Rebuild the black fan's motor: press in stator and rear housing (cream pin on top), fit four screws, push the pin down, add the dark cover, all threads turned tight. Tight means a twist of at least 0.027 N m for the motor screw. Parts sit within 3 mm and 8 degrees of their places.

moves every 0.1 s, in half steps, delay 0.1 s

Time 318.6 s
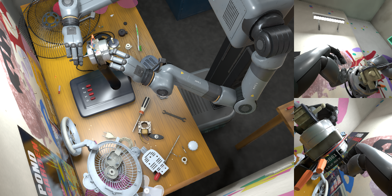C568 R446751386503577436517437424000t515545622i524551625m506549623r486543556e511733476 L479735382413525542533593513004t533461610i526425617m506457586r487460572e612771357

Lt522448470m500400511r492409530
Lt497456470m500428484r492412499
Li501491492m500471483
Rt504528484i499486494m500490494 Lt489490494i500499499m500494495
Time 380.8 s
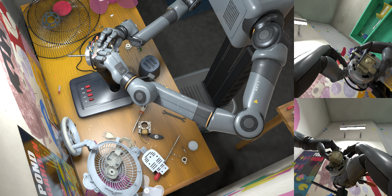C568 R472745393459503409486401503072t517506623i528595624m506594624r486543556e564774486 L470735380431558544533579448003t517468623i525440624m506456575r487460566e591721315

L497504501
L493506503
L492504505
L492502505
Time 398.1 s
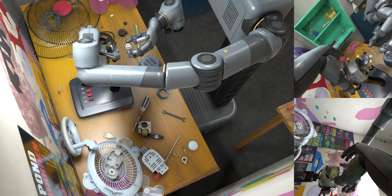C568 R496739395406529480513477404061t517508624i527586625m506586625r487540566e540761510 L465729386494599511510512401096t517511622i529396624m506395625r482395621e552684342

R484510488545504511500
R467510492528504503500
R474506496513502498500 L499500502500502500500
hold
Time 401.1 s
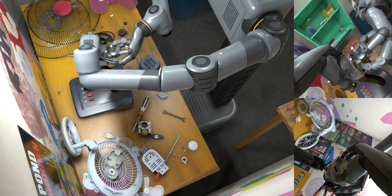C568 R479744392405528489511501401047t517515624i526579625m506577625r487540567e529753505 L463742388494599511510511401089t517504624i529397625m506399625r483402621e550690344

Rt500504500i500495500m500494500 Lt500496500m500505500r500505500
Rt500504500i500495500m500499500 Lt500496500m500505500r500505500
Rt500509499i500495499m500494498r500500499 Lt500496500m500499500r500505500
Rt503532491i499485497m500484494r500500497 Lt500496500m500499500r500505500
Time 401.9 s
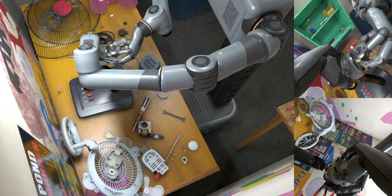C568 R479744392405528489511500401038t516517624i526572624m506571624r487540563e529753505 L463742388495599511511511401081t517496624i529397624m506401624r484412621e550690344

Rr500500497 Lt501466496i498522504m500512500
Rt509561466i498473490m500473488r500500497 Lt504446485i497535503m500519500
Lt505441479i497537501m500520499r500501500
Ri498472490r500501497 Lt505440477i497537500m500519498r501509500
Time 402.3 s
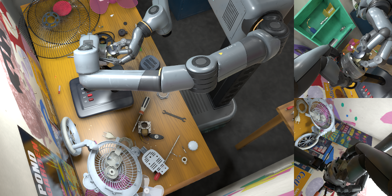C568 R479744392405529489511500401037t516517624i526571624m506571624r487540559e529754505 L463742388494599511512511401070t517491624i528403626m506407625r483406621e550690344

Lt506440476i497537497m500519498
Li497536497r501509500
Rr500501499 Li498534498r500504500
hold
hold
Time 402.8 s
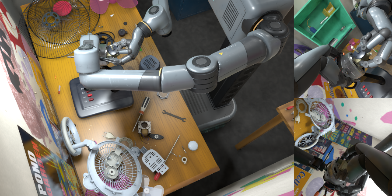C568 R479744392405529490511500401037t516517624i526571624m506571624r487542557e529754505 L463742388494599510512511401068t516491624i528406625m506407624r484410621e550689343

hold
R503498502
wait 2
R507498504504498500500 L501500503
R511498502506496501500 L500502500
R511496502506496501500 L498502499
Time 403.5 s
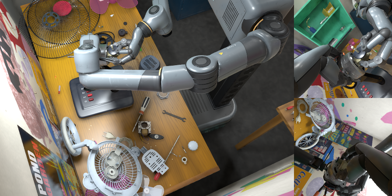C568 R479744392405529490511502401037t517517624i526571624m506571624r487542557e528753505 L463742388495599510511511401068t517490624i528405625m506407624r484410621e550689344

R513496501 L496502500
hold
Rt508559467m500472488r500501500
hold
hold
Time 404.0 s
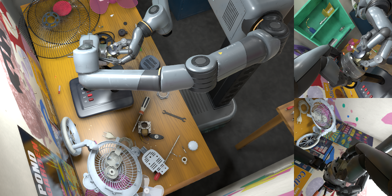C568 R479744392405529490511502401037t517517624i526572625m506571624r486543556e528753505 L463742388495599510511510401068t517490624i528405625m506407624r484410621e549690344

R518496501504498500500 L496502500
R520496503507498500500 L493502500
R521496501
R521496501t508556467i497465487m500466484 L491504499i498534498r500503500
R522496502
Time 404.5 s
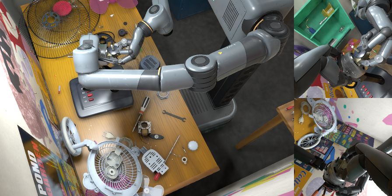C568 R479744392405529490512505401030t518524623i526572625m506570625r486543557e527752504 L463742388495599510510510401068t518490624i528405625m506407624r484411621e549690345

Li497536498
hold
hold
R511500502 L495502501
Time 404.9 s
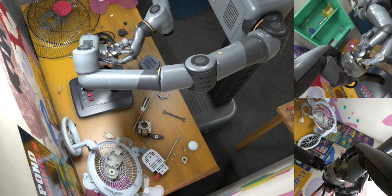C568 R480744392405529490512505401030t516524623i526570625m506570626r486543557e527752505 L463742388495599510510510401068t518490624i528405625m506406624r484410621e549690345

R506500501498500499500 L497502501
R505500503 L500502500
R502500504 L502502501i497536498r500505500
R502500504500500500500
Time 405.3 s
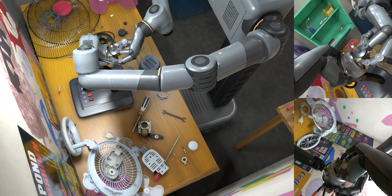C568 R480744392405529489513504401030t516524623i526570625m506570626r486543557e527752505 L463742387494599510510511401068t517490624i528405625m506406624r484410621e549690344

hold
hold
R502500504497502501500
R501500503496502500500 L502500501
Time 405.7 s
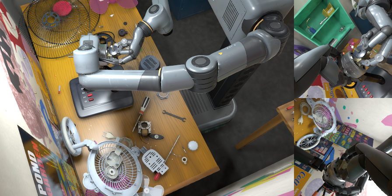C568 R480744392405529489513504401030t515524623i526570625m506570626r486543557e528753505 L463742387494599510511511401068t516490624i528405625m506406624r484410621e549690344

R500500504496502500500 L503500502t508442476m500520498r500506500
hold
hold
R500500504497502501500
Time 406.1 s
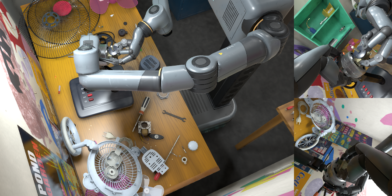C568 R480744391405529488513502401029t515524623i526570625m506570626r486543557e528753505 L463742387494599510511511401068t516490624i528405625m506406624r484410621e550690344

R500500504496502500500
R500500504496502500500
hold
hold
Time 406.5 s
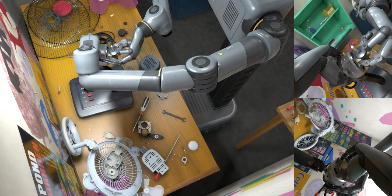C568 R480744391405528488513499401029t514524623i526570625m506570626r486543557e529754505 L463742387494599511511511401068t516490624i528405625m506406624r484410621e550690344

Lt510442476
hold
hold
Lr500504500
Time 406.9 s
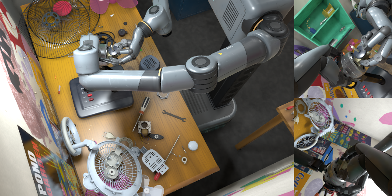C568 R479744391405528488513499401029t514524623i526570625m506570626r486543557e530754505 L463742388494599510510511401068t517490624i528405625m506406624r484410621e550690344

hold
R498498503 L503500502
R495498504t512556466i497467486m500466482 L506500501
R495500504
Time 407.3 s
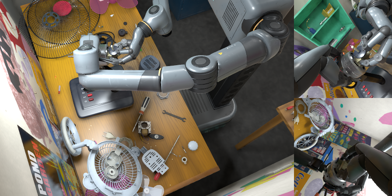C568 R479744391405528488513499401029t514524623i526570625m506570626r486543557e529754505 L463742388494599510510511401068t517490624i528405625m506406624r484410621e550690344

R495500504
hold
hold
hold
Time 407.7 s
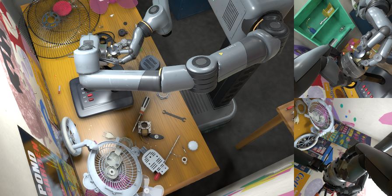C568 R479744392405528487513499401029t515524623i526570625m506570626r486543557e529754505 L463742388494599510511511401068t517490624i528405625m506406624r484410621e550690344

R492500505
L506500501
R491500504 L508500502
Lt510442476r500505500
R491500504
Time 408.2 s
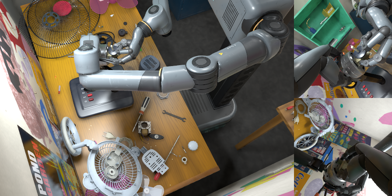C568 R479744391405528487513499401029t515524623i526570625m506570626r486543557e529754505 L463742387494599510511511401068t517490624i528405625m506406624r484410621e550690343

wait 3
R488500504 L511500502
R486502503
R485502505t513556466 L512498503
R484502504 Lt507441476i497536498
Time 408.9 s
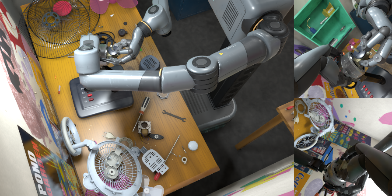C568 R479744391405528487513499401029t515524623i526570625m506570626r486543557e529754505 L463742387494599510512511401068t516490624i528405625m506406624r484410621e550689343

hold
hold
Lt509442476i497536498r501508500
hold
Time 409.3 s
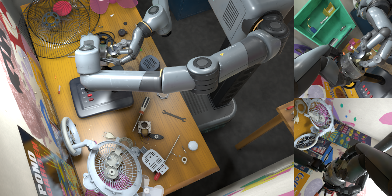C568 R479744391405528488513499401029t517524623i526570625m506570626r486543557e529754505 L463742387494599510513511401068t513489624i528405625m506406624r483409620e550689343

L511498502
R484502507503502499500 L511498502
hold
R484502507503502499500
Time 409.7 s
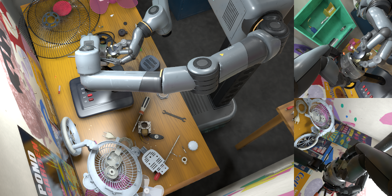C568 R479744391405528488513501401029t517524623i526570625m506569626r486543557e529753505 L463742387494599511513512401068t513489624i528405625m506406624r483409620e551689342

hold
hold
hold
R484502507502500501500
R484502507503500499500
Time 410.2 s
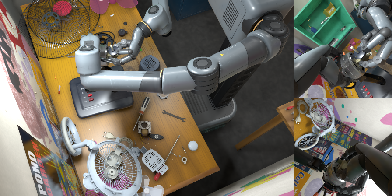C568 R479744391405528488513501401029t517524623i526570625m506569626r486543557e528753505 L463742387494599511513512401068t513489623i528405625m506406624r483409620e551689342

R484502507503502499500t508556467m500467483
hold
hold
R484502507503502499500
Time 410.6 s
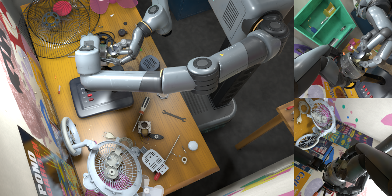C568 R479744391405529488513503401029t517524623i526570625m506570626r486543557e528753505 L463742387494599511513512401068t513489623i528405625m506406624r483409620e551690342

R484502507504500500500
hold
hold
R484502507503502499500
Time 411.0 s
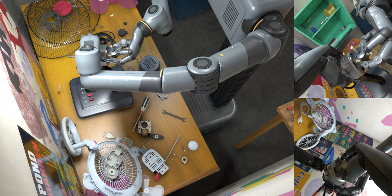C568 R479744391405529488514504401029t517524623i526570625m506570626r486543557e527752505 L463742387494599511513512401068t513489623i528405625m506406624r483409620e551690342

hold
hold
hold
R482502506
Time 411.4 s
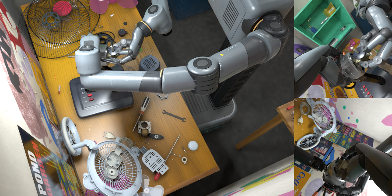C568 R479744391405529488513504401029t516524623i526570625m506570626r486543557e527752505 L463742387494599511513512401068t513489623i528405625m506406624r483409620e551689342

hold
R480502506 L512498503
hold
hold
hold
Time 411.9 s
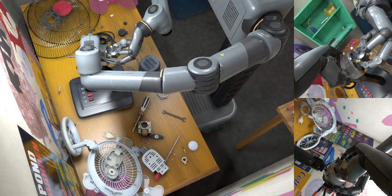C568 R479744391405529489513504401029t516524623i526570625m506570626r486543557e527752505 L463742387494599511513512402068t513489623i528405625m506406624r483409620e551689342

hold
R480504506497502501500
R480504506495502501500
hold
R480502506500502500500 Li497536498r501510500
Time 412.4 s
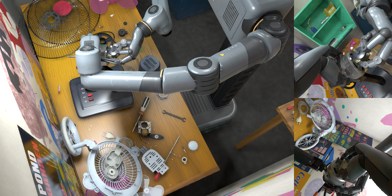C568 R479744391405528488513502401029t515524623i526570625m506570626r486543557e528753505 L463742387494599511513512402068t513489623i528405625m506406624r483409620e551689342

hold
hold
hold
hold
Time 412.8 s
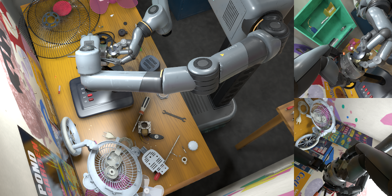C568 R479744391405529488513502401029t516524623i526570625m506570626r486543557e528753505 L463742387494599511513512402068t513489623i528405625m506406624r483409620e551689342

hold
hold
R480502506499502502500
R480502506497502501500
hold
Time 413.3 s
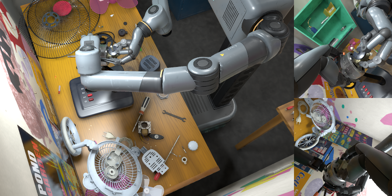C568 R479744391405528488513501401029t515524623i526570625m506570626r486543557e529753505 L463742387494599511513512402068t513489623i528405625m506406624r483409620e551689342

hold
hold
hold
R478502505
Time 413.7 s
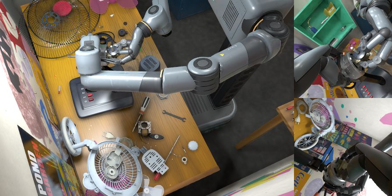C568 R479744391405528488513500401029t515524623i526570625m506570626r486543557e529753505 L463742387494599511513512402068t512489623i528405625m506406624r483409620e551689342

R477502507502502501500 L513498501
R475502506
hold
hold
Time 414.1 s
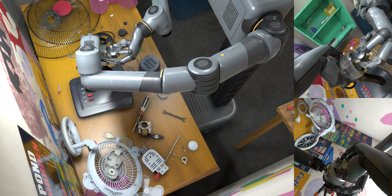C568 R479744391405528488512501401029t516524623i526570625m506570626r486543557e529753505 L463742387494599511513512402068t512489623i528405625m506406624r483409620e551689342

L515498502
R474504508
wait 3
R473504507 L515498502
hold
R477502507
R483502508 L511498502
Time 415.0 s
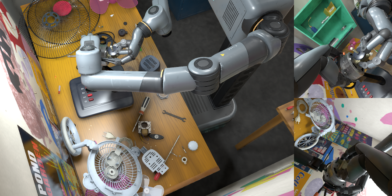C568 R479744391405528489512501401029t516524623i526570625m506570626r486543557e529753504 L464742387494599511514512402068t512489623i528405625m506405624r483409620e551689342

R489502507 L506498501
R496500507 L503500502
R500500507 L502500501i497536498r501509501
R505498508 L499500502t509442476i497536498r501507501
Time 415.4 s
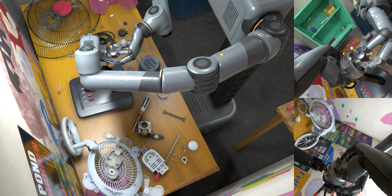C568 R479744391405528489512501401029t515524623i526570625m506570626r486543557e529754505 L463742387494599511512511401068t514489623i528405625m506406624r483409620e550690343

R506498509 L498500503
R508498507 L496500502t507442477i497536498r501509500
hold
hold
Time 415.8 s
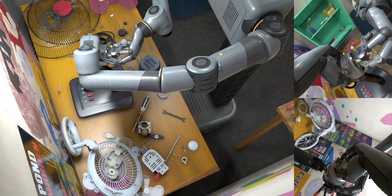C568 R479744391405528488512501401029t515524623i526570625m506570626r486543557e529753505 L463742388495599511511511401068t515490624i528405625m506406624r484410621e550690344

Lt506442476i497536498r501506500
hold
Lt503453486i498527500m500515499r501505500
L499500502t500483498i499509501m500505500r500502500
R506498506 L501500503t500501500i500499500m500499500r500499500
R504498505 Lt500501500i500499500
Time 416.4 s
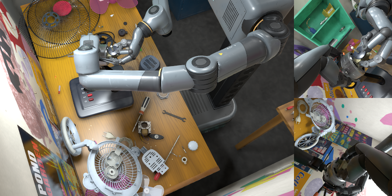C568 R479744391405528488513501401029t515524623i526570625m506570626r486543557e529753505 L463742388494599511511511401071t516491624i528403625m506406624r483409621e550690344

R502498504 L502500501t499501500i500499500m500498500r500498500
R502500501 Lt499501500i500499501m500498501r500497500
R501500503 Lt499504499i500497500m500494500r499494500
R501500503 L502498501t500511499i501492498m500488500r499490500
Lt501521498i501492498m500487500r499488500
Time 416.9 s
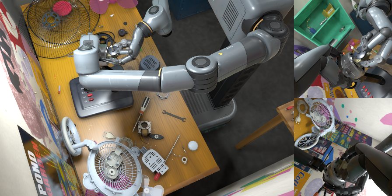C568 R479744391405528488512501401029t515524623i526570625m506570626r486543557e529754505 L463742388495599511510511401080t516496623i529399625m506400625r483404621e550690344

Lm500493500r499491500
L502494501t501509499i500499500m500499500
L502484501t500501500i500502501m500502500
L503474499m500502500
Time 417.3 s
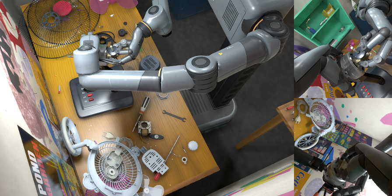C568 R479744391405528488512501401029t515524623i526570625m506570626r486543557e529754505 L463741387495599511510511401096t517515621i529392623m506391625r482393621e550689344

L504458498
L505446496t500499500
L506440494
L506444494
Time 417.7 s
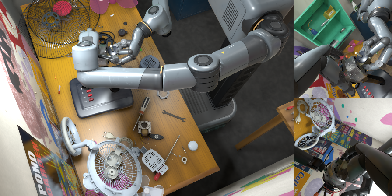C568 R479744391405528488512501401029t515524623i526570625m506570626r486543557e529754505 L464732386494599511510511401096t517513622i529394623m506393625r482393621e551685343

L504464498
L502488501
hold
hold
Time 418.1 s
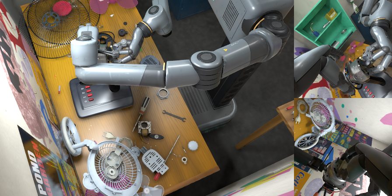C568 R479744391405528488512501401029t515524623i526570625m506570626r486543557e529754505 L464726386495599511510511401096t517513622i529394623m506393625r482393621e551683344

hold
hold
L503498502
L504498505
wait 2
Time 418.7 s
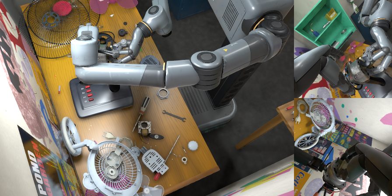C568 R479744391405528488512501401029t515524623i526570625m506570626r486543557e529754505 L464726386495599511510511401096t517513622i529394623m506393625r482393621e551683343

L502498501
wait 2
Lm500511500r500504501
Li500501500m500535493r502523500
Lm500554472r505557482
Lm500547458r504559456
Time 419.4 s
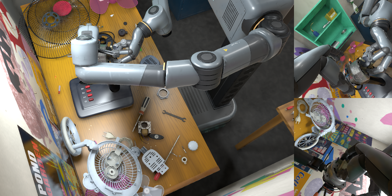C568 R479744391405528488512501401029t515524623i526570625m506570626r486543557e529754505 L464726386495599511510511401089t517513622i529395624m506419621r484410622e551683343

Lm500525464r502537452
hold
Lm500502493r500502489
Lm500501495r500500494
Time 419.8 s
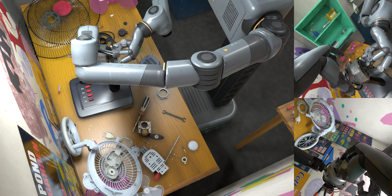C568 R479744391405528488512501401029t515524623i526570625m506570626r486543557e529754505 L464726386495599511510511401071t517513622i529395623m506456580r487461572e551683343

hold
Lr500499497
Lm500500499
hold
hold
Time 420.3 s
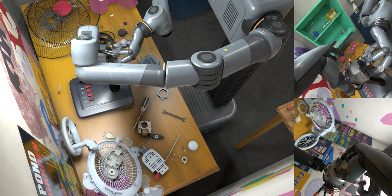C568 R479744391405528488512501401029t515524623i526570625m506570626r486543557e529754505 L464726386495599511510511401071t517513622i529395623m506456575r487460567e551683343

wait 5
Lt500498501i500502501
L504500498506494501500t500487502i499511502e512494484
L508502491513488506500t500482502i498517502
L517508480521482508500t500485501i499513500
L523514470526478511500t500489500i499510500
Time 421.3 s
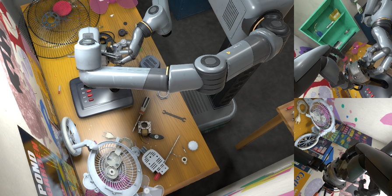C568 R479744391405528488513501401029t515524623i526570625m506570626r486543557e529753505 L466727384490598519518520404046t517496624i527411625m506456575r487460567e556683336

L529518464527476514500t500489500i499510500
L531522460527476514500t500494500i499511500
L533524461526476516500t500496500i500504500
L530526462527478517500i500503500
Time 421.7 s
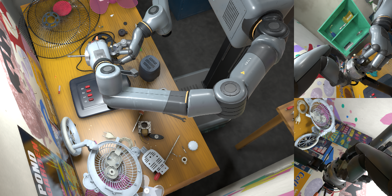C568 R479744391405528488513501401029t515524623i526570625m506570626r486543557e529753505 L471731376476591534531541414032t517487624i526422625m506456575r487460567e572690321

L526526469529480518500i500502500
L520524475531480519500t500498500
L516520482531480519500t500497499i500505499r500500499
L513516487531480519500t500487498i499513497m500500497r500500497
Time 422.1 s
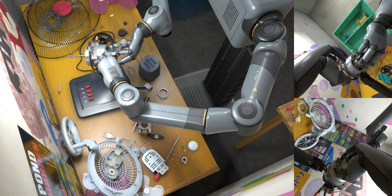C568 R479744391405528488512501401029t515524623i526570625m506570626r486543557e529753505 L475735371458577548536563431028t517485624i526424625m506456575r487460567e586703313

L510514492532480517500t500499500i500499500m500499500r500499500
L505514496532480517500m500500501r500500501
L503512499534482518500
L499510502532482517500
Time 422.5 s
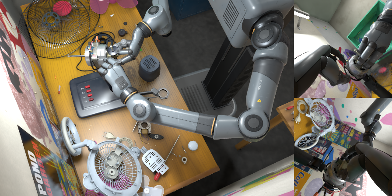C568 R479744391405528488512501401029t515524623i526570625m506570626r486543557e529753505 L476738370442558557536581454026t517483624i526424625m506456575r487460567e595719313

L494508506521488512500
L492508509509494505500
L490508513503498502500
L490508513
